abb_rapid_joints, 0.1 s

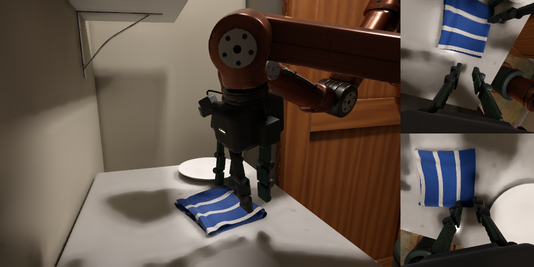R joints 28 5 -15 85 15 -99 -7, 602 -161 42, 14 9 -99, 52 -85 0, 30. L joints 49 -4 -11 58 30 -106 135, 609 19 83, -21 -24 -95, -94 -23 26, 30. Torso joints 570. Camera 800 416 290, -22 -95 -21, -97 23 -2
T_ROB_R: MoveAbsJ [27.6,5.1,-15.4,85.5,14.9,-99.0,-6.9], vmax, fine, tool0;
T_ROB_R: g_MoveTo 29.5;
T_ROB_L: MoveAbsJ [49.0,-3.7,-11.0,57.5,29.6,-106.3,135.5], vmax, fine, tool0;
T_ROB_L: g_MoveTo 29.6;
Set_torso [570.3];

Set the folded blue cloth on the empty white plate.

T_ROB_R: MoveAbsJ [26.9,5.1,-16.0,83.5,14.7,-96.3,-7.2], vmax, fine, tool0;
